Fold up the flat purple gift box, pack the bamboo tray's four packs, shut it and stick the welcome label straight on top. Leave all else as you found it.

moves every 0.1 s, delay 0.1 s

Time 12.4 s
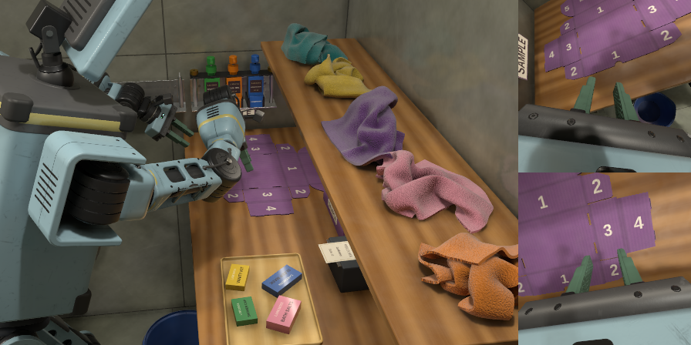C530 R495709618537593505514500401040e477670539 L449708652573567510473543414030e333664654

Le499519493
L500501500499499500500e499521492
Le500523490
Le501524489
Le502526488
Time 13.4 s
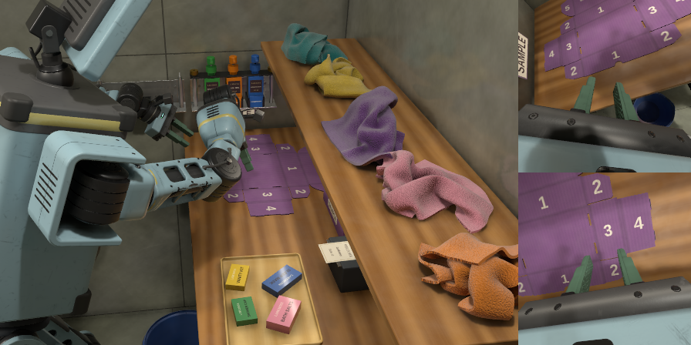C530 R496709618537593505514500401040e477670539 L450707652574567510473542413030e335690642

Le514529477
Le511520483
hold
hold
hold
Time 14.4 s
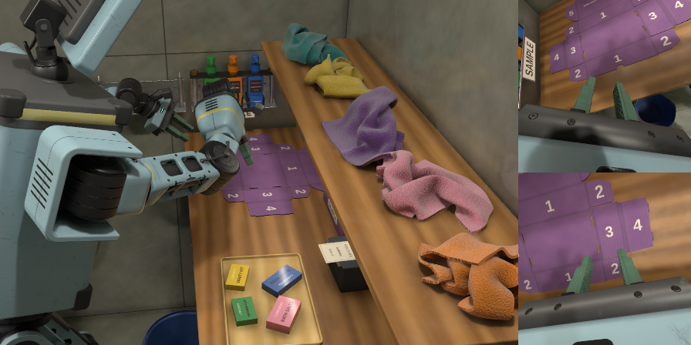C530 R496703618538592506514501401040e475665539 L450702652574566511474544414030e337692638

R499506499 L499505499e495488507
hold
R500498500
hold
R501500500500500500524
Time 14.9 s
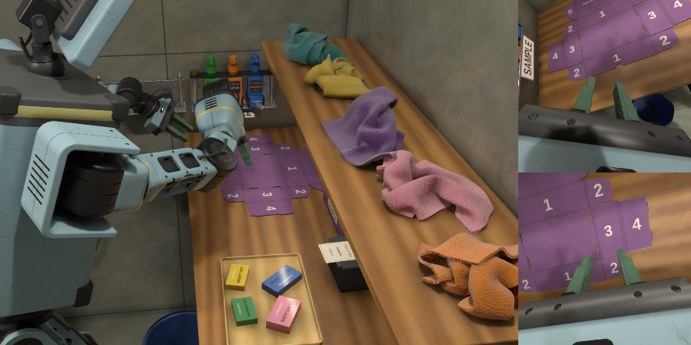C530 R495704618537593505514500401040e474663539 L449703652573567511474543413030e335685641

R510508504501495499500 L497502494503502498500
R521518508502488497500 L494505486508503496500
R527525508502485496500 L492508481510503495500
R527525510502484496500 L492507480510504494500
R526526510502484496500 L492507481510504494500
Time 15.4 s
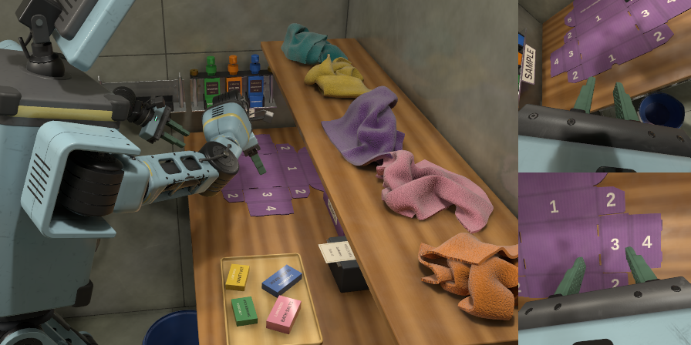C530 R504712621539591514531501405064e475665537 L447705646578561515473554420030e330686638

R525527509502484496500 L492507482510504494500
R520528508502484496500 L493507481510503494500
R514528506503486496500 L493507481510503495500
R508525504502489497500 L492507481510504495500
R504519502501492498500 L492507481510504495500
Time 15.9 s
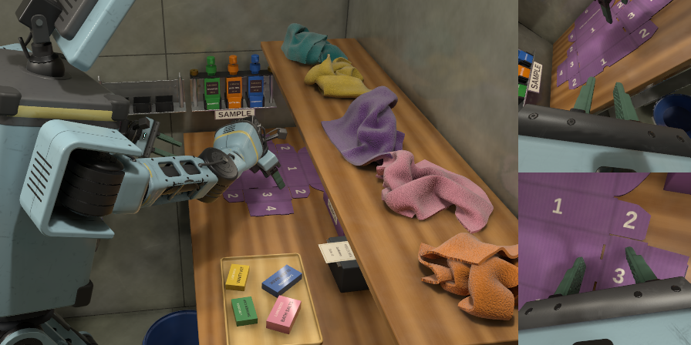C530 R515727625540587528556500417064e475668536 L443709635585549519474570434030e321690630

R501510502501495499500 L492507481510504494500
R499505500 L491508481510504494500
R485502497 L491508482510503495500
R465501494500500500500e508516483 L492509483510503495500
R453501492 L492510483510504494500
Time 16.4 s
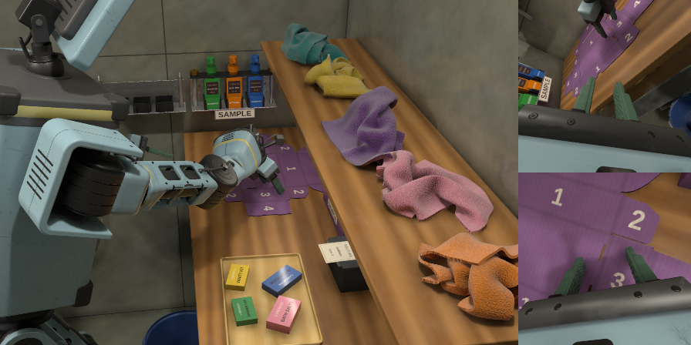C530 R511731625540586531561500421065e475672534 L438713625591536521478584450030e312695618

R451501492 L491510483510504494500
R452501491 L490511484510503495500
R452501491 L490512485510503495500
R454501488 L490513487510504494500
R454501485e495513493 L489514488510504494500
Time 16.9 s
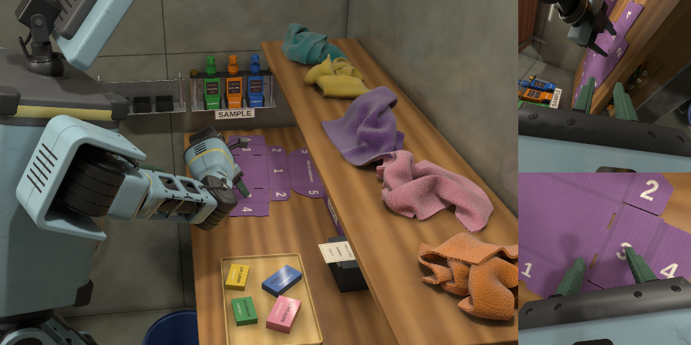C530 R485731620540586531562500421064e474681527 L433719616596522520485594469030e305699602

R459500478e499513489 L488516489510504495500
R463500471e501516484 L488517491510504495500
R473500463e505517477 L489517493510503494500
R484500457e510515471 L489517494510503494500
R494500454499501499500e514512467 L489517494510504495500
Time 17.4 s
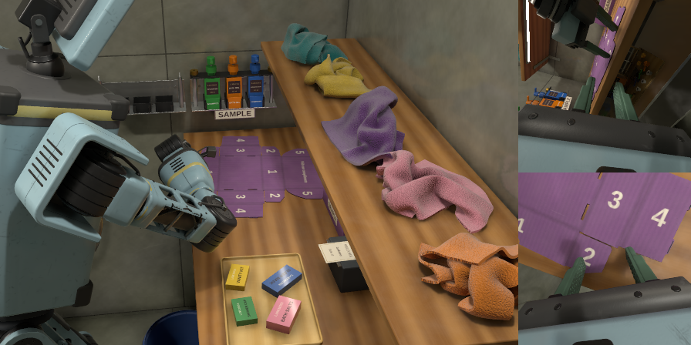C530 R465731605539587532562501421064e474690519 L426728611598508516494599488030e302702583

R500501453 L489518495510504495500
R503500453 L492512497507502496500
R505500453500500500500
R507500452e516502458
R507501453e515499459
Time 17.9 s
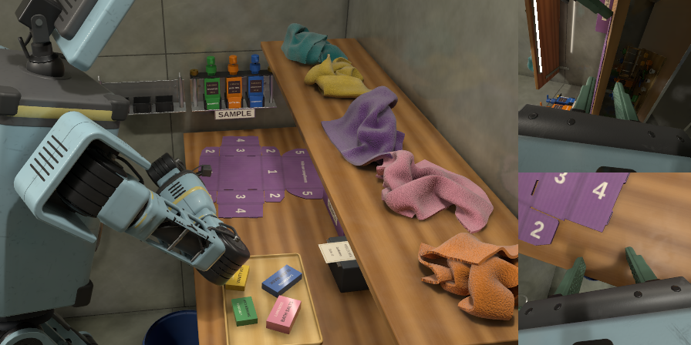C530 R465731579539587531561501421064e482695499 L422733610599500512500600500030e304704573

R505500469
R502500488
hold
hold
hold
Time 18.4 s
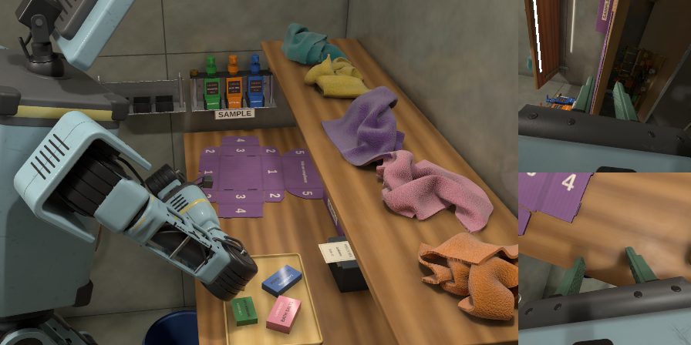C530 R467731568539587531561501421064e486695486 L422733610599500512500600500030e304704573

hold
R509486515
R518474531499501501500
R522478542
R522490546499501501500
R523495548500502501500e497485536
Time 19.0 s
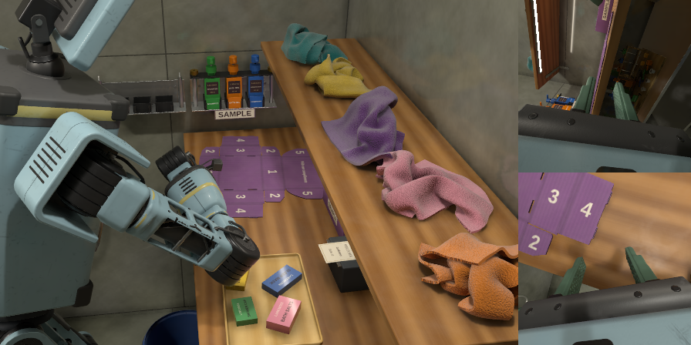C530 R473724579539587529560500420064e487691496 L422733610599500512500600500030e304704573

R523498548500502501500e496484536
R522500548500501501500e492484536
R522502549500501501500e488484537
R523503549500501501500e485481539
R522507547500501501500e482481539
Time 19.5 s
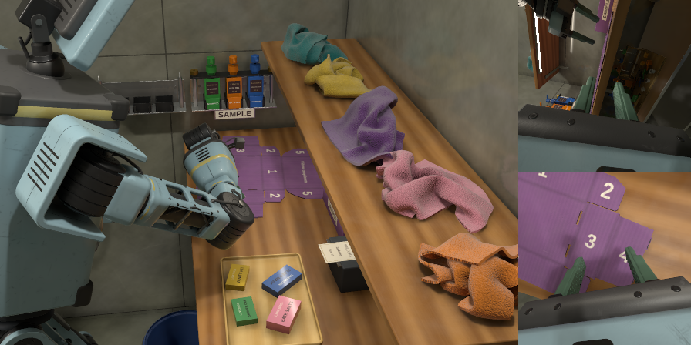C530 R486723606538588527558500418064e483683516 L423733610599500512500600500030e304704573

R520511542500501501500
R517517533
R512520520500501500500
R506519509
R503511503
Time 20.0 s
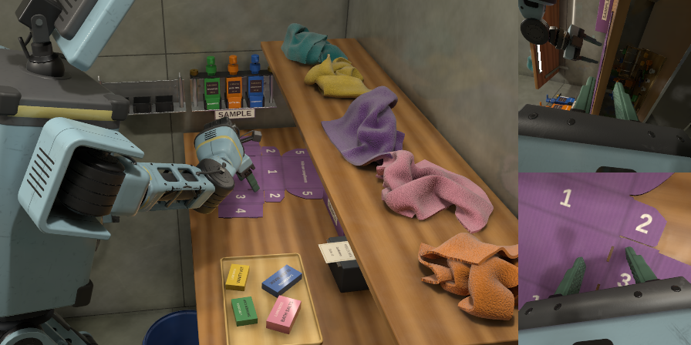C530 R496729625537589525556500417064e472674535 L422733610599500512500600500030e304704573

hold
hold
hold
hold
R483505497500499500500
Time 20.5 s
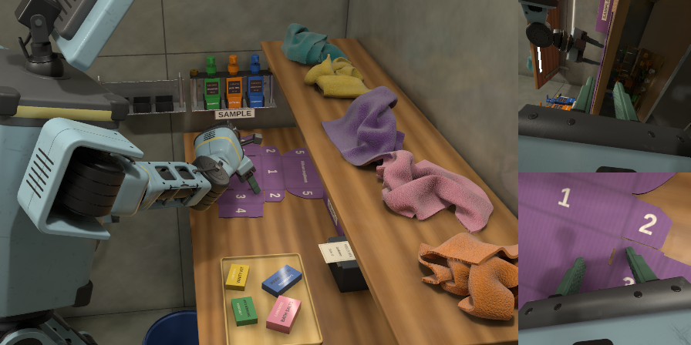C530 R496731626538589525556500417065e470674536 L422733610599500512500600500030e304704573

R465505494500498500500
R455505491
R456505488500498501500e498515490
R460505481500498501500e503516485
R466505473499498502500
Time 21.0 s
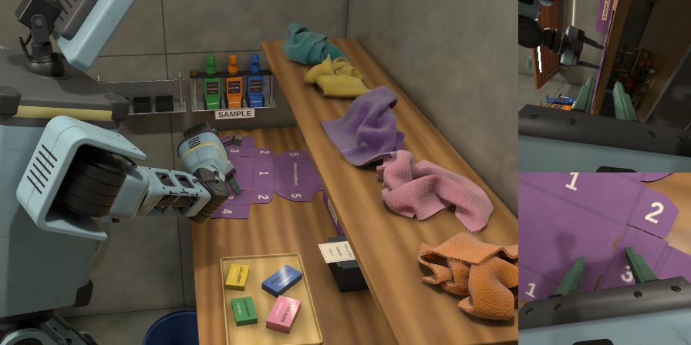C530 R480731623538588527558500419065e470680532 L422733610599500512500600500030e304704574

R477504464499498502500
R488504458499498501500
R497504454
R502504454500499501500
R504504454499498501500e521509460
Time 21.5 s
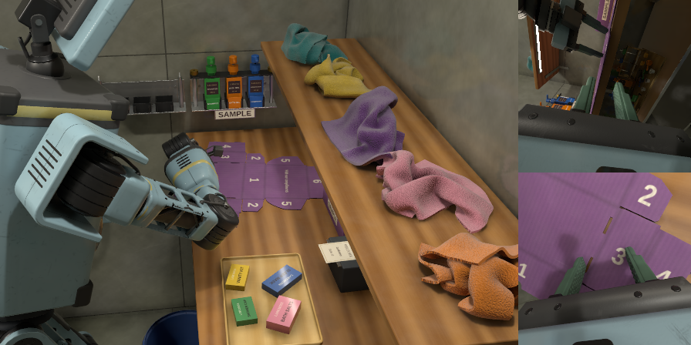C530 R470731605537589529561500421064e476689517 L422733610599500512500600500030e304704573

R505504454499498501500e520506460
R506504454499498501500e517505458
R506504457e513504460
R504504471499500500500
hold
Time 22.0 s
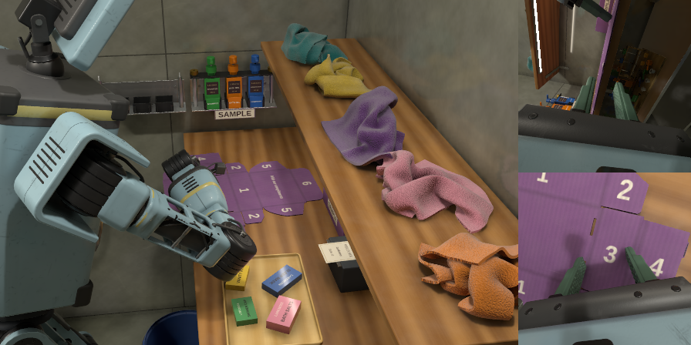C530 R472731582535589530564500424064e486692496 L422733610599500512500600500030e304704574

hold
hold
R500489498505500508496 L515499505500498500500
R502474497511500515460 L530499510500496500500
R509467496514500517460 L537498512500495500500
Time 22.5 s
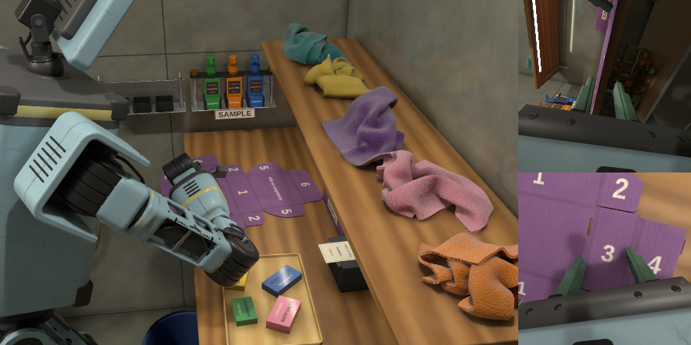C530 R472730579531589532564505424062e487692492 L425734611599500513500600500030e305705574

R514471494514500518460e514491464 L535499512500495501500
R521475492514500518467 L533499511499496501500
R526479491514500517500 L530499510500496500500
R529483490514500517500 L525499509500496500500
R530486489514500517500 L518499506500497500470
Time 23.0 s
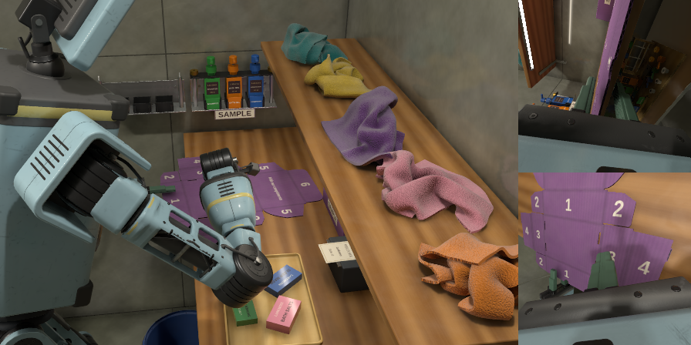C530 R481714576502584555556545430000e493688472 L443733617598500522500600500030e321713577

R531486489515500517500 L509500503
R531487489514500518500
R532489490514500518500
R532492492514500517500
R533496493514500517500
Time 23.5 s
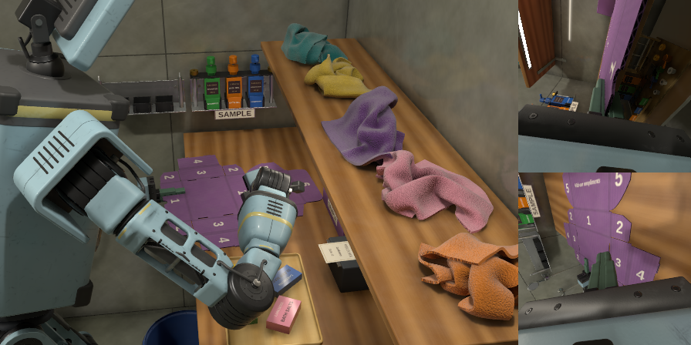C530 R498707570478563574535576446000e493684455 L448732619597500524500600500003e326715577

R532500496514500517500 L500499499500500499500
R529508500514500517500 L499490496501501494500
R525513503513500515500 L498479494503502487500
R514510503508500509500 L497474492504503483500
L496474492504503483500
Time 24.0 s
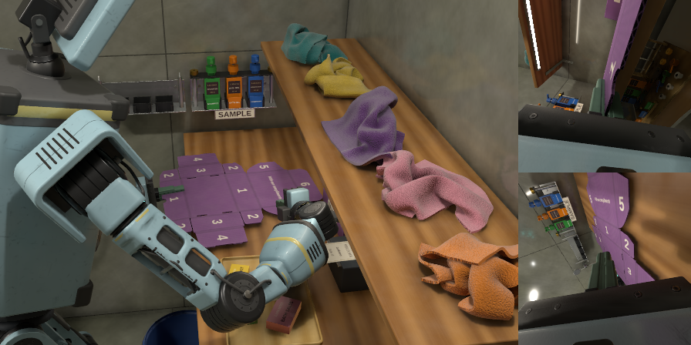C530 R515709568463533587508594468000e489691459 L448728617597491523509600502003e327715573

L496474493503502483500
R499501500 L496475494503502484500
L498485496502501490500
L499495499
L500499500500500499500
